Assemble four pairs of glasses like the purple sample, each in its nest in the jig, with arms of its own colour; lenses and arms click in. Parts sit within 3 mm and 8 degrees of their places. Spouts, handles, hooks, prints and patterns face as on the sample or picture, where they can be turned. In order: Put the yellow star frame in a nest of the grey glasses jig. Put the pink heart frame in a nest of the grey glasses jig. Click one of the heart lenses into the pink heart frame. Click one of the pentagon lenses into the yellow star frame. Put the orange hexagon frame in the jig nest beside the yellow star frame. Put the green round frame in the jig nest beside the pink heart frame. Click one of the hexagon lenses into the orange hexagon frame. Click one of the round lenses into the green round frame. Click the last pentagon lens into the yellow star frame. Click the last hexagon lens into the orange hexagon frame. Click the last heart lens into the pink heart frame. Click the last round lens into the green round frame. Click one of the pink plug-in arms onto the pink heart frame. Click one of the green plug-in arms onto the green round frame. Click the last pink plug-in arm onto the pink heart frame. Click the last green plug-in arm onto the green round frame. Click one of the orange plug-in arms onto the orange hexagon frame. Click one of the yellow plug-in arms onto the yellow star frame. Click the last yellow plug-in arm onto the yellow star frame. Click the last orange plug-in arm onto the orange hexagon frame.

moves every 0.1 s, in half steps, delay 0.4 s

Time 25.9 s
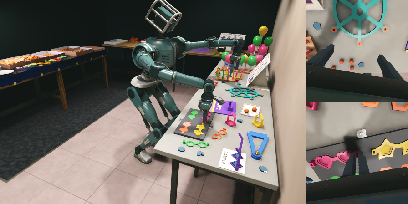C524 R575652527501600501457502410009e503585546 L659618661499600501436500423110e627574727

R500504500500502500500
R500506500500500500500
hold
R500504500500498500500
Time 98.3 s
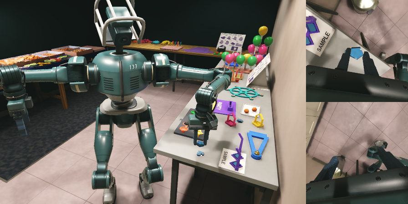C524 R377607434500600500458500591100e329574488 L551633446501600500400501500031e586579512

B460530533
L499500498 B466526529
B472521524
B481515517
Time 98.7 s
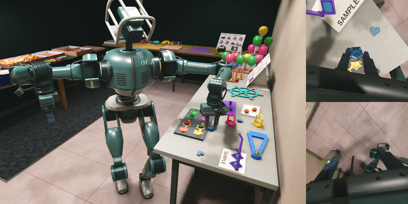C524 R398607447499600499448500586100e344574496 L570633477500600500401500490031e598579547

B490509509
hold
hold
hold
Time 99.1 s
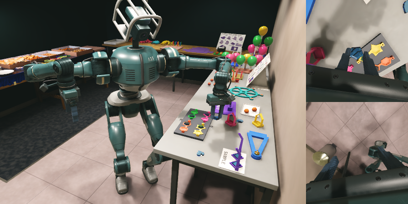C524 R412607457499600499442500582100e354574502 L581633500500600500402500483031e604579571

hold
hold
hold
L482510497
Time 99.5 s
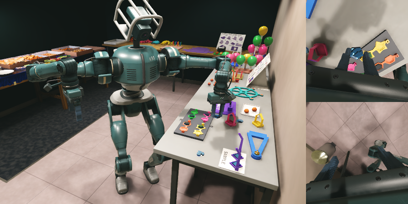C524 R412607458500600499442500581100e355574502 L582633501500600500402500482031e604579572

L461520494
L437534489
L424544488
L425548490501500502500
L434548492
